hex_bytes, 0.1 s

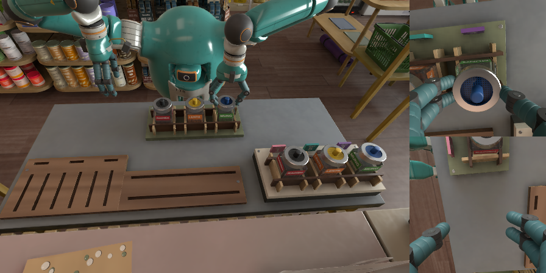R -267 412 547, 1 100 1, 5 1 -100, 74, tips 0 -46 145, 12 45 147, -12 45 147. L 92 476 549, -1 100 0, 100 1 -8, 53, tips 0 35 145, 12 -36 146, -12 -35 146. Base. Camera 595, 3 77 63, 100 -4 0

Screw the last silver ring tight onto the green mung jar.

8008008008008008006948008008008008008008008008007F9802802802802A6FB21800800800800800800800800800800800800
